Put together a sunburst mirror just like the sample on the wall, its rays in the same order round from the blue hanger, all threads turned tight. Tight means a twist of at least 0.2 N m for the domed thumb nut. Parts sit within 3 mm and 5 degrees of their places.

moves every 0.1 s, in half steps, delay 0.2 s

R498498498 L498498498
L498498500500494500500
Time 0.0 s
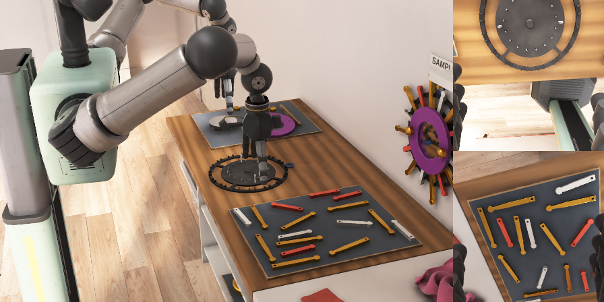C526 R510678591501600499490501599126t500425645i523574647m500574647r477574647e484583524 L491673692499600500511500401126t500576645i523426647m500426647r477426647e428588728

L499496504500484500500
L503496512500466500500
L505496521500446500500
L507496531500430500500
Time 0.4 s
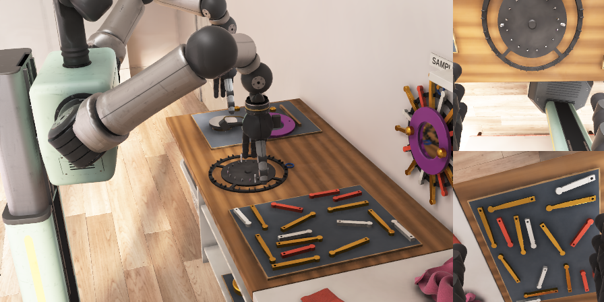C526 R510677591500600499490501599126t500425645i523574647m500574647r477574647e484583524 L492673693499600500520500402126t500576645i523426647m500426647r477426647e428588728

L509496541502418500500e497506505
L511498547502410500500e499506504
L511498547500408500500e499510506
L511498549500408500500e501508504
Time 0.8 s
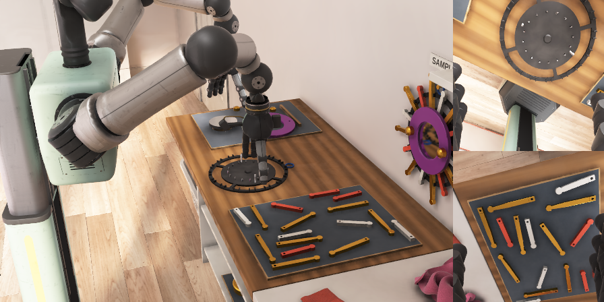C526 R510677591500600499490501599126t500425645i523574647m500574647r477574647e484583524 L494672701499600500568501427126t500576645i523426647m500426647r477426647e427590730

L511498549502410500500e502502500
L511498549502408500500e502498498
L511496547502408500500e503498497
L511496547502408500500e506500499
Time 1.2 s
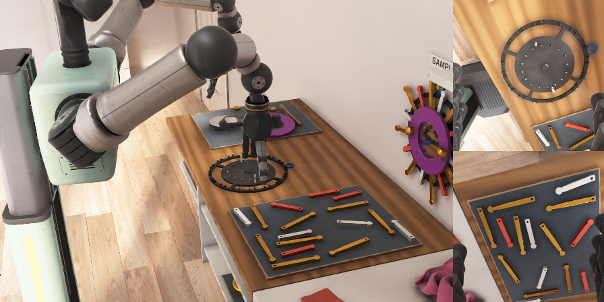C526 R510678591500600499490501599126t500425645i523574647m500574647r477574647e484583524 L497672712499600500599501488126t500576645i523426647m500426647r477426647e427592731

L511498549500410500500e508500498
L511498549500408500500e509500496
L511498549500408500500e513500495
L511498549502406500500e515502494
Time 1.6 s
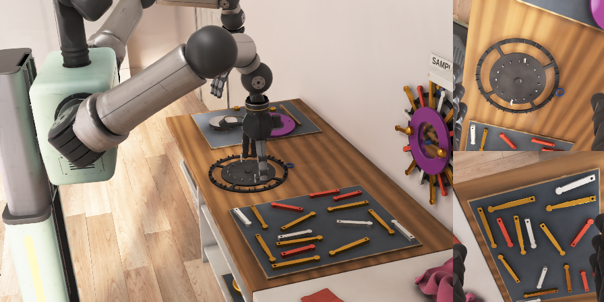C526 R510677591501600499490501599126t500425645i523574647m500574647r477574647e484583524 L499672722499600500588501547126t500576645i523426647m500426647r477426647e427592731

L511498549502406500500e517502494
L511498549500408500500e519502494
L511496549500410498500e521502493
L511498549502406500500e523506493
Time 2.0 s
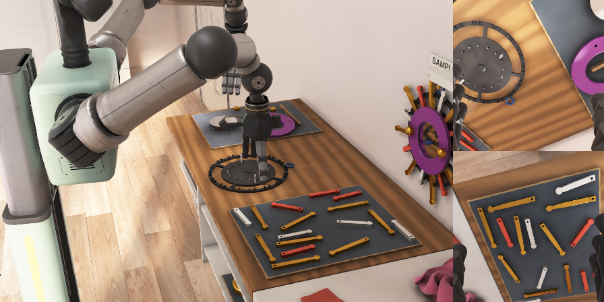C526 R510677591501600499490501599126t500425645i523574647m500574647r477574647e484583524 L502673735499600500530500595126t500576645i523426647m500426647r477426647e429593730

L511498549502408500500e528504489
L511498547500408500500e530504489
L510498545500410498500e528506489
L509498541500414498500e528510489
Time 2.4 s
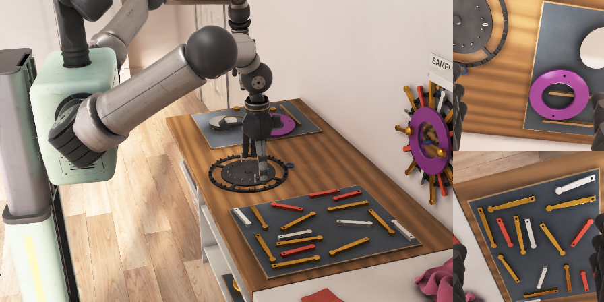C526 R510677591501600499490501599126t500425645i523574647m500574647r477574647e484583524 L505673746500600500462500592126t500576645i523426647m500426647r477426647e433593729

L508500533500424498500e526508490
L507498521502442500500e521508491
L503498512502462500500e517508494
L499498506500480500500e511506495
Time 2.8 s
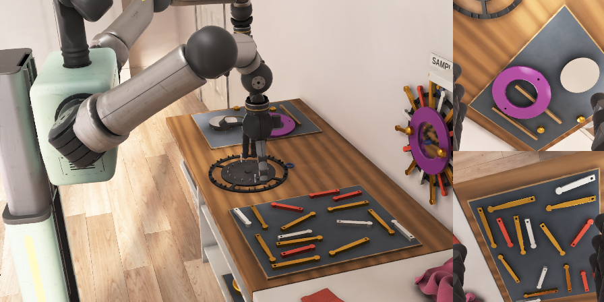C526 R510677591501600499490501599126t500425645i523574647m500574647r477574647e484583524 L507673754501600499419501558126t500576645i523426647m500426647r477426647e438595727

L498498502500492500500
hold
L497498497
hold
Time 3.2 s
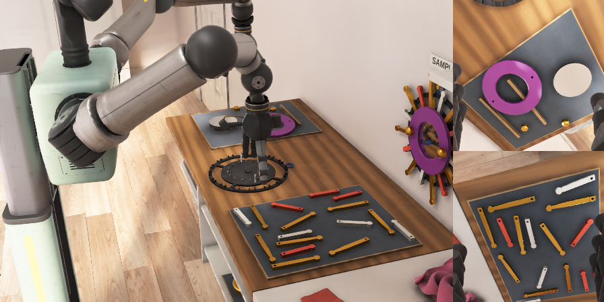C526 R510677591500600499490501599126t500425645i523574647m500574647r477574647e484583524 L508673756500600500409500542126t500576645i523426647m500426647r477426647e440595726

R497494497 L497492497
R497480497e502484502 L497478497e503482497
R500468498e503470503 L497466497e504468499
R498466498e503466503 L497464497e506466499
R497476497e503478503 L496476499e507478496
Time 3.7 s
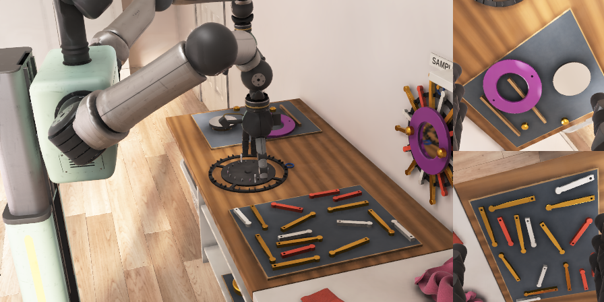C526 R510675591501600499490501599126t500425645i523574647m500574647r477574647e484582524 L508670756501600500409500542126t500576645i523426647m500426647r477426647e440594726

L498488498
hold
hold
hold
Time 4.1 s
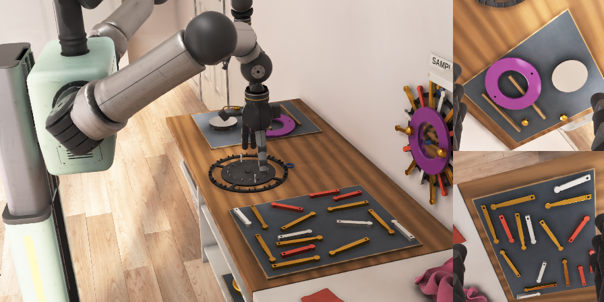C526 R510671591500600499490501599126t500425645i523574647m500574647r477574647e484576524 L508666756500600500409500542126t500576645i523426647m500426647r477426647e440588726

hold
Li500499500r500499500
Li500493497r500493497
Li500486493r500486493
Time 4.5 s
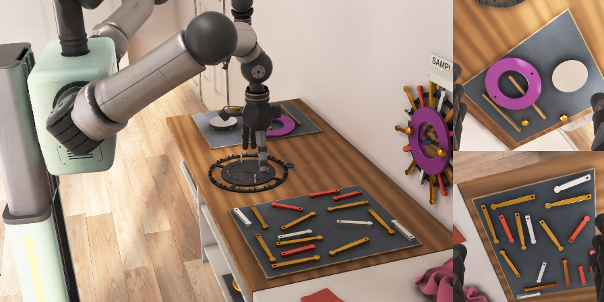C526 R510671591500600499490501599126t500425645i523574647m500574647r477574647e484577524 L508666756500600500409500542126t500576645i523426647m500426647r477426647e440588726

Li500482490r500482490
Li500479487r500479487
Li500485489r500485489
Li500489492r500489492
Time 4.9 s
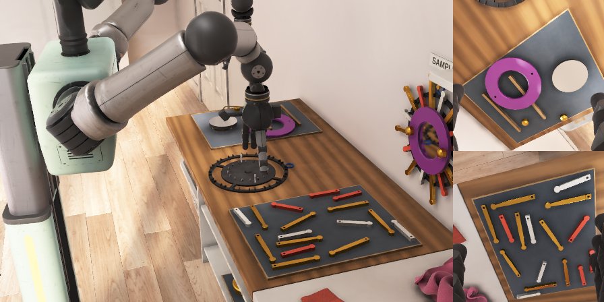C526 R510671591500600499490501599126t500425645i523574647m500574647r477574647e484577524 L508666756500600500409500542126t500576645i523414641m500426647r477414641e440588726

hold
hold
L497500497
L494510499500504500500
L484528504498508500500
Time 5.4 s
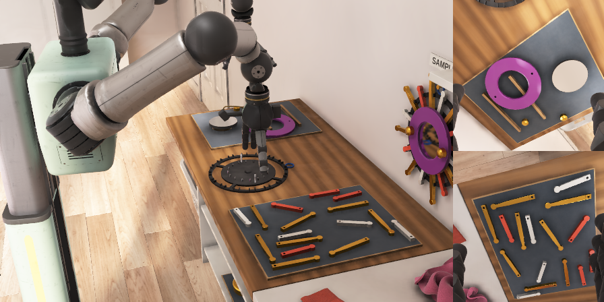C526 R510671591500600499490501599126t500425645i523574647m500574647r477574647e484577524 L508666756500600500409500542126t500576645i523398629m500426647r477398629e440588726

L474550510496512501500e487540524
L462570515496516501500e477558534
L450586522496520501500e466570541
L440586526496522499500e456572541
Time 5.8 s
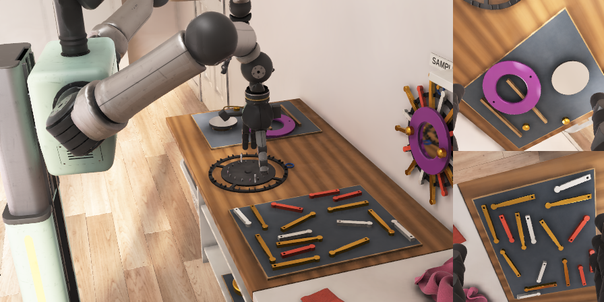C526 R510671591500600499490501599126t500425645i523574647m500574647r477574647e484577524 L506672757500600499412501547126t500576645i523397629m500426647r477397629e438592729

L433582530498522498500e449568536
R497500497 L426574535502520498500e442564532
L425564538503516497500e434554525
L428550537505514497500e441548520
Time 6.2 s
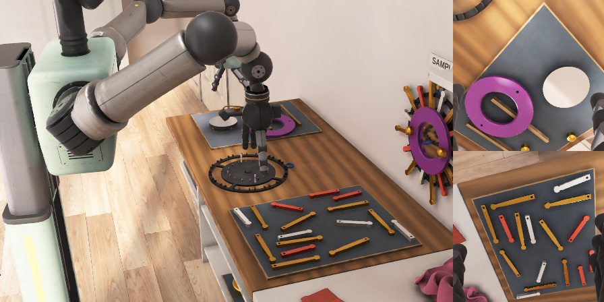C526 R510671591500600499490501599126t500425645i523574647m500574647r477574647e484577524 L493691763499600496420502560126t500576645i523397629m500426647r477397629e427607738

L439532530506510499500e452538513
L450522524504506501500
L470512513502504500500
L489502505502502500500
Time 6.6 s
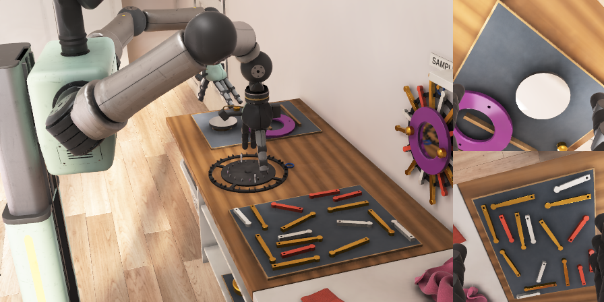C526 R510671591501600499490501599126t500425645i523574647m500574647r477574647e484576524 L478703771500600499427501568126t500576645i523397629m500426647r477397629e413618743

hold
hold
hold
hold
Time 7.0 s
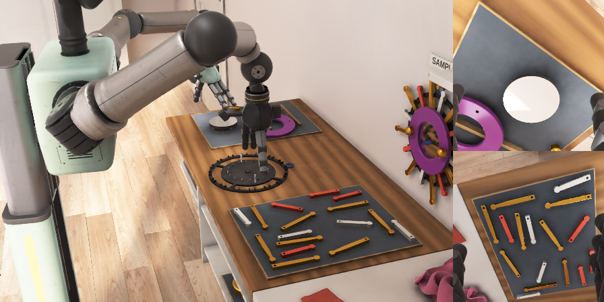C526 R510671591500600499490501599126t500425645i523574647m500574647r477574647e484577524 L475705774500600500428500570126t500576645i523397629m500426647r477397629e410620744

L497496497
L497494495
hold
L497496497
hold
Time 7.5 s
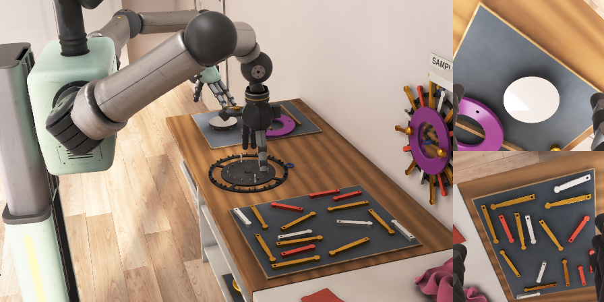C526 R510671591500600499490501599126t500425645i523574647m500574647r477574647e484577524 L475705773500600500428500570126t500576645i523397629m500426647r477397629e410620744

hold
L501498504t500499500m500502500
L507498511t500497501m500505502
L516500523t500491503i500504503m500515504r500504503
L522502534t500499501i500501500m500503501r500501500
L524514540t500494502i500503502m500510502r500503502
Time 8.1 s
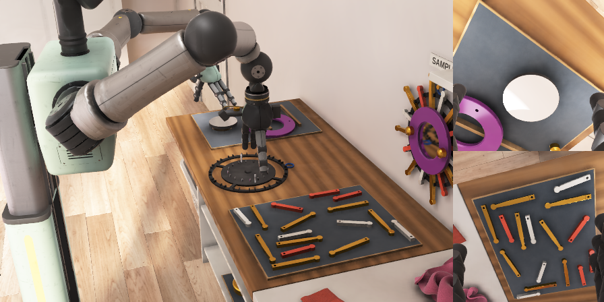C526 R510671591501600499490501599126t500425645i523574647m500574647r477574647e484577524 L475705775500600500428500570126t500575645i523397629m500428647r477397629e411619743

L523524538t500503498i500497498m500492497r500497498
L517524529i500498499r500498499
L509516514i500498499r500498499
L503508505
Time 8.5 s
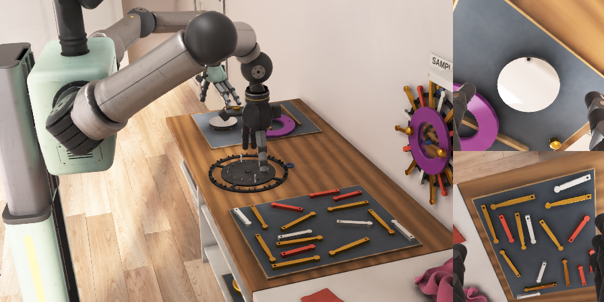C526 R510671591501600499490501599126t500425645i523574647m500574647r477574647e484577524 L480708783500600500428500570116t500570647i523399630m500436649r477399630e423619741

hold
hold
hold
L508520506
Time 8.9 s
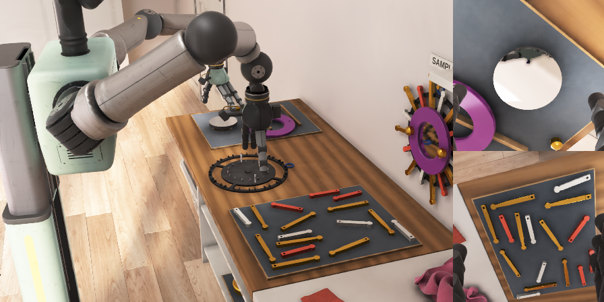C526 R510671591501600499490501599126t500425645i523574647m500574647r477574647e484577524 L482711785500600500428500570126t500573645i523397629m500428647r477397629e427620740

L516544515500500498500
L516552515
L510550510e545532479
L505542503e532526487
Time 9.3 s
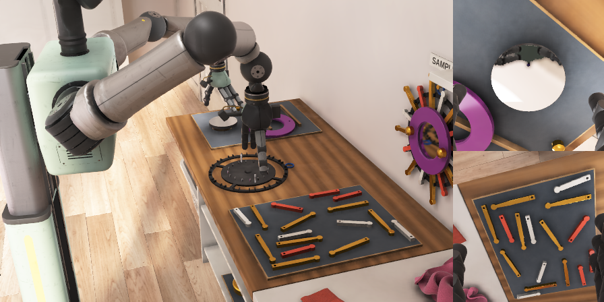C526 R510671591501600499490501599126t500425645i523574647m500574647r477574647e484577524 L484716787500600500428500570126t500574645i523397629m500428647r477397629e433622738

L500532498
L495526497
L498520498
L499512496
